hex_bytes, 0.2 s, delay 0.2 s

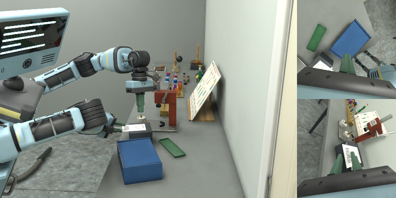R -149 602 1358, 65 40 64, 50 -87 4, 26. L -44 448 1190, 0 98 -20, -75 -13 -65, 0. Base. Camera 687, -1 32 95, 100 2 0

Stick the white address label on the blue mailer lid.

81485B7E7800800800C38800800800800800800FF4800800800
